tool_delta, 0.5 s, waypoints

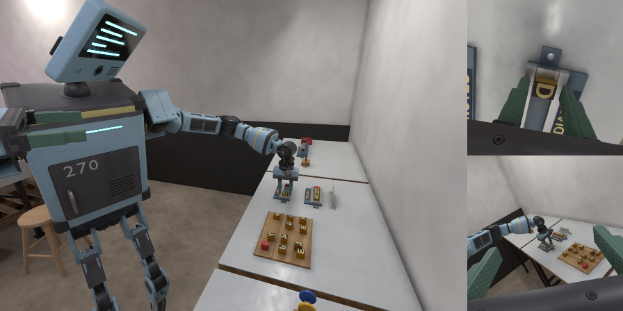R -299 87 412, 82 7 57, 56 13 -82, 110. L 226 543 921, 0 100 -1, -94 1 34, 36. Base. Camera 578, -1 36 93, 100 3 0

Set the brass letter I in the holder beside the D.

R500500500500500500500 L530493464502511456496
